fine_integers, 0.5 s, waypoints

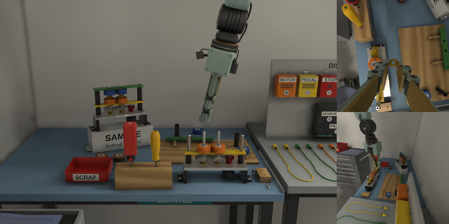R 751 134 193, 16 15 -98, 72 -69 1, 21. Camera -236 840 563, 84 -47 -29, -49 -87 0
75091,13393,19253,-28058,-11958,-3177,2051

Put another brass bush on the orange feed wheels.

67583,11802,18561,-26112,-15213,-2777,1116
